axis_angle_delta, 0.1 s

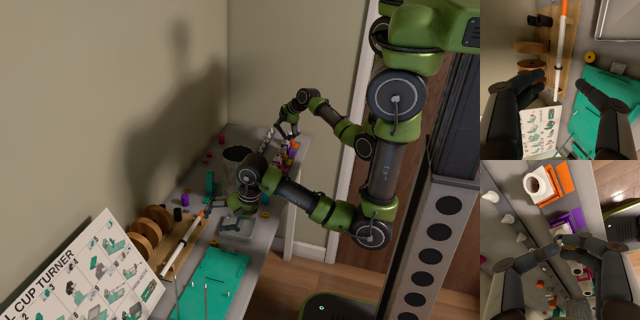R 431 -463 884, 8 -3 -100, -94 34 -9, 1, tips 0 -10 129, 12 11 131, -12 6 130. L 507 202 929, 71 0 -71, -71 0 -71, 47, tips 0 33 145, 12 -31 147, -12 -31 147. Base. Camera 157 1104 1751, 25 -81 -53, -95 -30 2

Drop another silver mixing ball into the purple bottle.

right position: 0.0 0.0 0.0; gripper: 0.0; thumb: 0.0 0.1 -0.1; index: 0.0 -0.3 -0.2; middle: 0.0 0.0 0.0
left position: 0.0 0.0 0.0; rotation: 0.29 0.96 0.03 0.1; gripper: 4.7; thumb: 0.0 0.0 0.0; index: 0.0 -0.1 0.0; middle: 0.0 -0.1 0.0
